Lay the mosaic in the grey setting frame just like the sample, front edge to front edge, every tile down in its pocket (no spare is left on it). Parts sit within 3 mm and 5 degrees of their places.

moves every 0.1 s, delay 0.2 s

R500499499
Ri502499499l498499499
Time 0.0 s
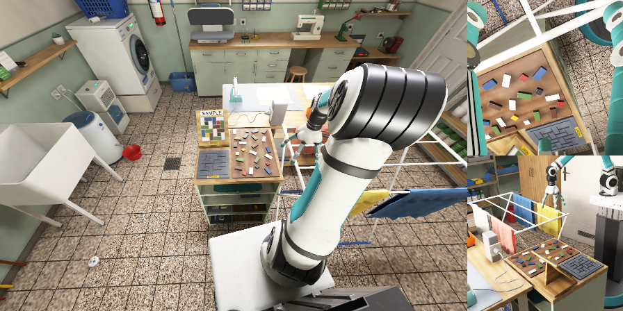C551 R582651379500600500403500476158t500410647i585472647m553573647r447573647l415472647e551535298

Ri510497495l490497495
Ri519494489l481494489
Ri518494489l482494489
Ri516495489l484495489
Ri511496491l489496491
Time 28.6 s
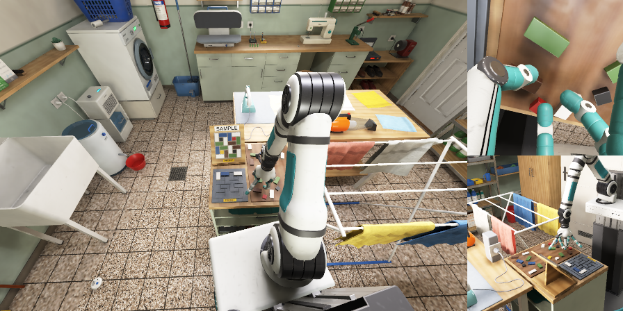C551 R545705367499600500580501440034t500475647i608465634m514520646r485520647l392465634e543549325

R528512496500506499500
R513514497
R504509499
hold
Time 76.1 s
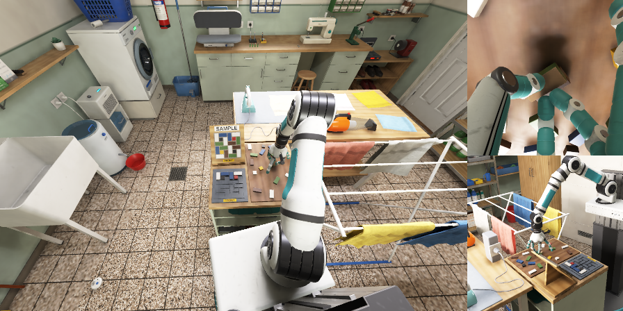C551 R566710407500600500440500580011t500486646i590471645m507511646r493511645l411471645e553569342

Rt500497498i513496492m504503499r496503499l484495491
Rt500490500i520493487m508508501r493508501l481494489
Rt500489502i516495489m508509502r492509502l485495489
Rt500492502i511496491l490497491
Ri504499496
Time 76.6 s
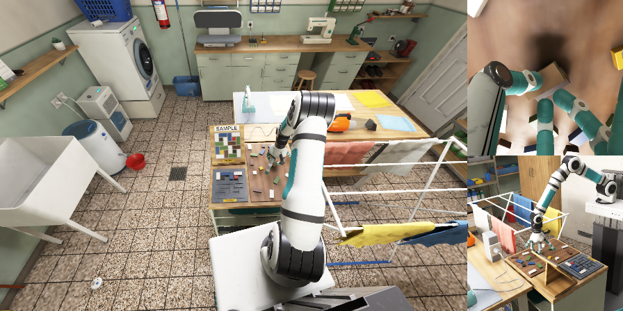C551 R566710407500600500440500580023t500480645i606465635m511515645r489516645l395466636e553569342

Rl496499497
Ri504499496l499500499
Rl499500500
Rt500501500
hold
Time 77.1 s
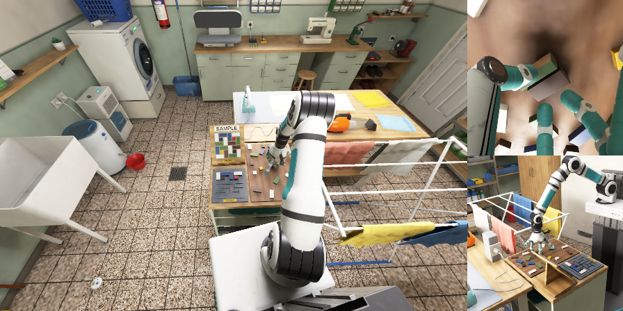C551 R566710407500600500440500580034t500475647i610464632m515520647r485520647l386463628e553569342

hold
R500498499
R500496499
R500492499
R500490499
R500490499
R501491499
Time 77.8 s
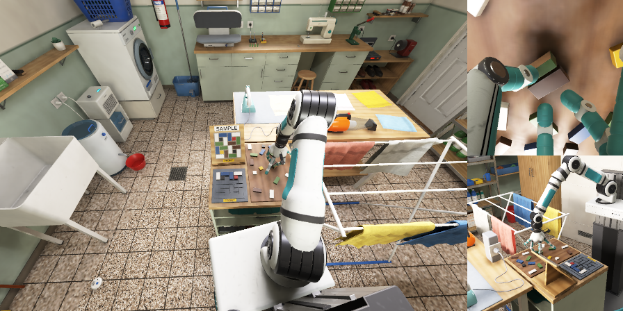C551 R566708407500600500440500580034t500475647i610464632m515520647r485520647l387463629e553568341

R501494499
R500497498
hold
hold
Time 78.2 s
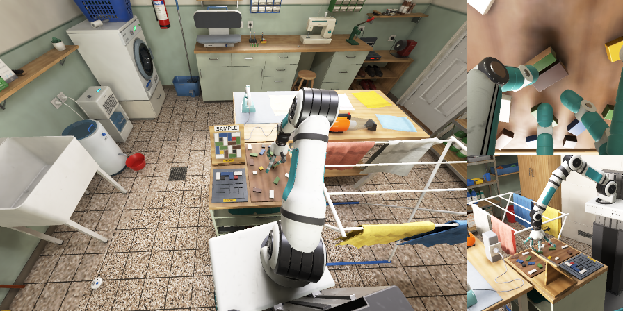C551 R566705407500600500440500580034t500475647i610464632m515520647r485520647l387463629e553566340

R503508496
R506517492
R506518492
R503512496
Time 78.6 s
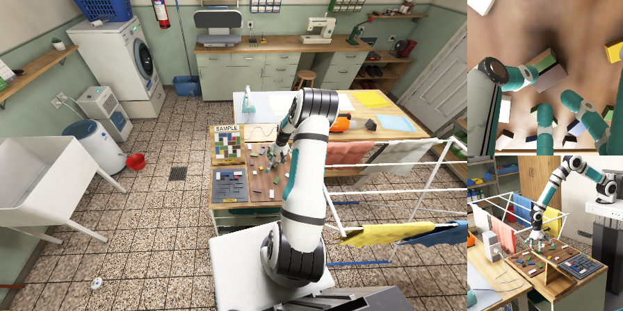C551 R566706407500600500440500580034t500475647i610464632m515520647r485520647l387463629e553567340

R503506495
R504501493
R506499491
R506499491
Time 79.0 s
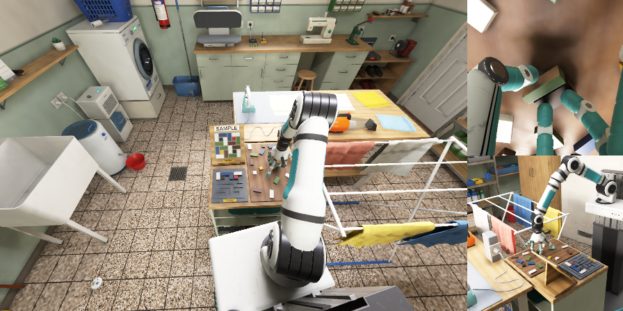C551 R568712404500600500440500580034t500475647i610464632m515520647r485520647l387463629e555569342

R506499491
R506499491
R506499491
R506498492
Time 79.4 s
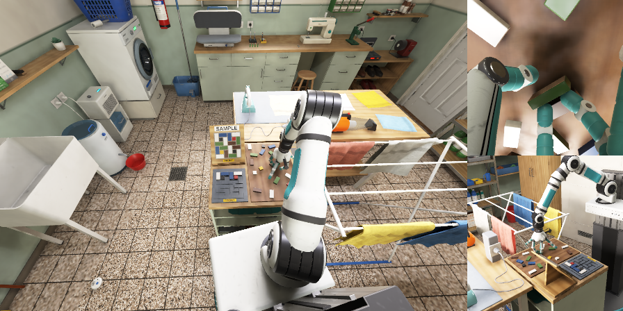C551 R570712401500600500440500580034t500475647i610464632m515520647r485520647l387463629e556568340

R504497495
R501495498
R496495504
R493495508
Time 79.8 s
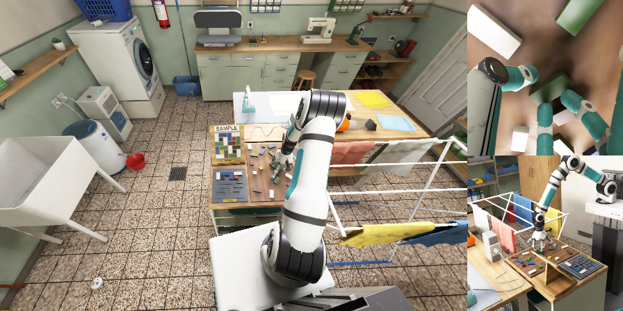C551 R573712398500600500440500580034t500475647i610464632m515520647r485520647l387463629e558567339

R494497506
hold
hold
hold
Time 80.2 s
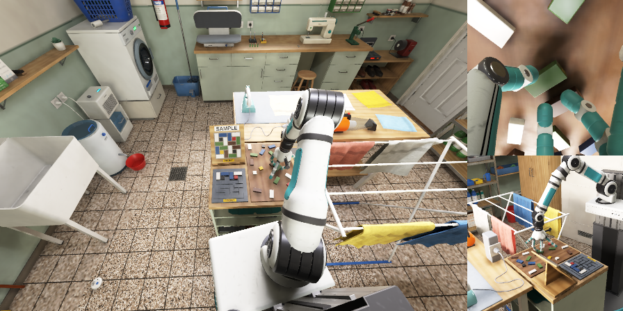C551 R571710400500600500440500580034t500475647i610464632m515520647r485520647l387463629e556567339

R500497499
R499496500500499500500
R499500500500498500500
R500505500500498500500
hold
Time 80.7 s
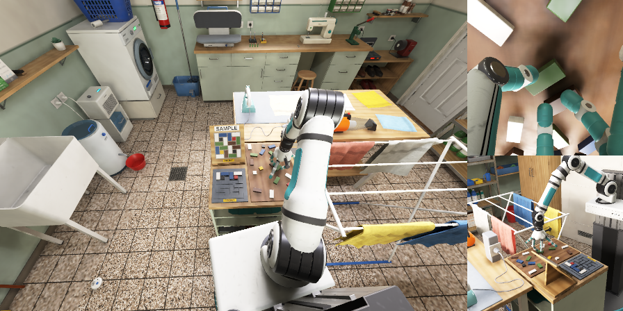C551 R571709400500600500439500579034t500475647i610464632m515520647r485520647l387463629e556566339

R500501499
hold
hold
R500503499t500502500i503499497m499499500r501499500
R500506499t500505500m497496500r503496500
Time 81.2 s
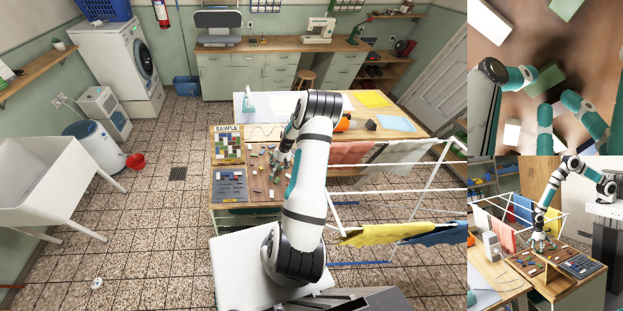C551 R570711401500600500438500578034t500475647i610464632m515520647r485520647l387463629e556567340

R501505499t500508500m495493500r505493500
Rt500505500m493491500r507491500
Rt500505500m496495500r503495500
Rt500501499r501499499
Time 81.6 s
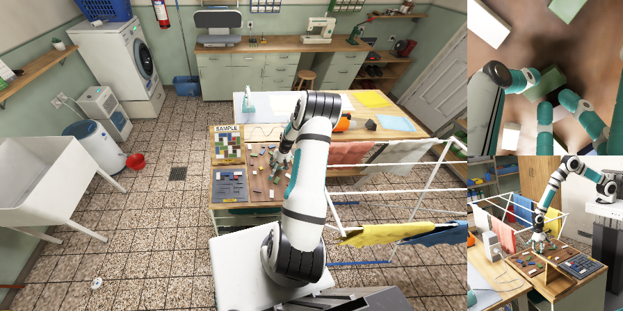C551 R571713401500600500438500578026t500480647i610464631m513517647r487517647l387463629e556569341

Rt500506497i501500499m498496497r502496497l502500501
Ri499500500l503501503
Rt500506498i499500501m497496497r503496498l505502505
Ri499500501m497496498r503496498l506502505
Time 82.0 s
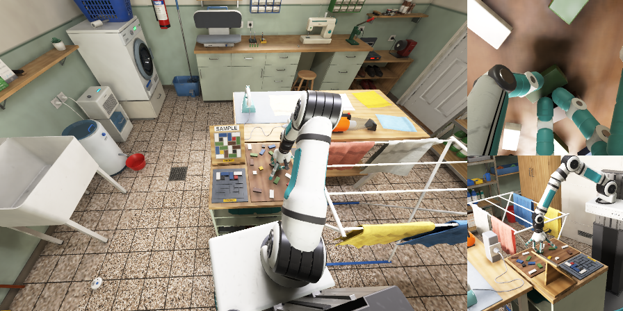C551 R571713401500600500438500578014t500485645i610464632m509512646r491513646l388464630e557569341

R500498498t500505497i499500500m497495497r503495497l504501503
R499496499t500505497i498501501r503495497l503501502
R499489499t500507496i498501502m497494496r503494496l505502504
R495482498i494502504r504494496l506502504
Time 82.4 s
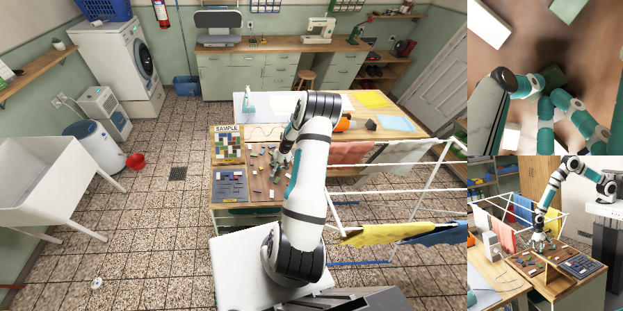C551 R571713400500600500438500578012t500486646i606465635m507512646r492512646l394466635e556568341

R478481493500503500500t500509495m496493496r504493496l506502504
R459484487500507500500m496493496l506502504
R445490484500509500500t500511494i494502504m496492495r505492495l507502504
R440495483500511500500i493502504m495492495
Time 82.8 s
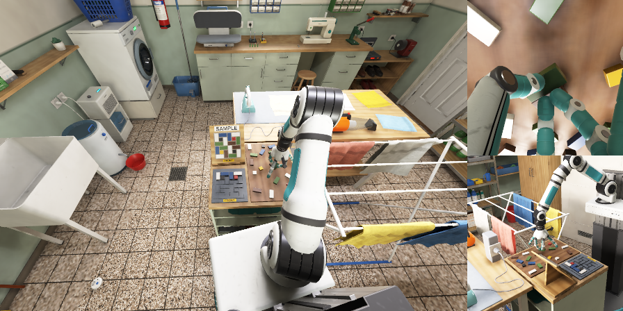C551 R564706399500600500440500580011t500486646i600467639m507511645r493511645l400468639e553564338

R439499482500514501500t500512493m495491494r505491494l505501503
R439499481500515501500i495502503l505501502
R439499482500515501500i496502502l504501502
R439499482500515501500
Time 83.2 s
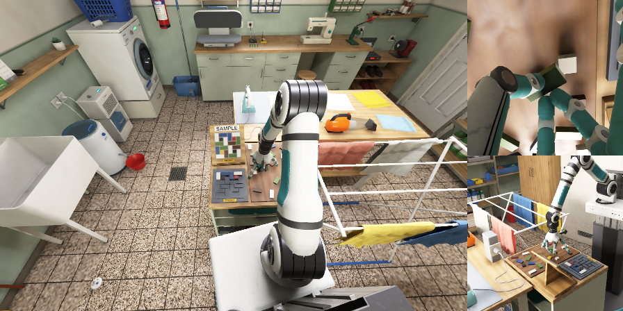C551 R538704391500600500456500590011t500486646i594469643m507511645r493511645l407470643e541558334

R439499482500515501500
R439499482500515501500i498500501l501501501
R440500483500514501500
R443501484500512501500
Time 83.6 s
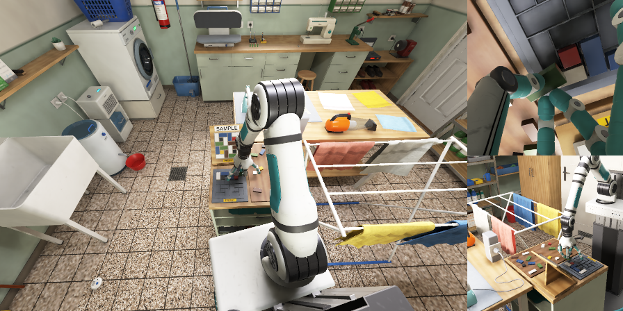C551 R511704384500600500478500597011t500486646i590471644m507511645r493511645l410470645e526556331

R451502485499509501500
R461503488499506501500
R476506493500504501500
R489509496
